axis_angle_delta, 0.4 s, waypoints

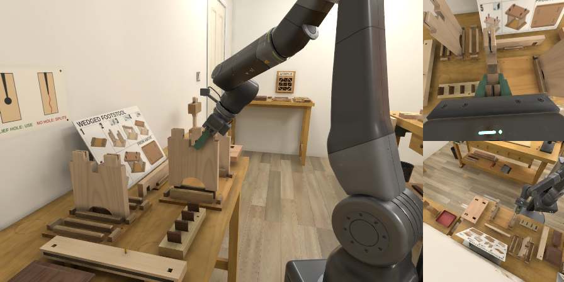R 368 -419 207, 56 -19 -81, -32 -95 0, 22. Base. Camera 387 377 441, -7 -96 -27, -100 7 1

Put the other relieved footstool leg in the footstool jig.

position: 0.2 0.0 -2.4; rotation: -0.57 -0.82 0.00 0.7; gripper: 0.0
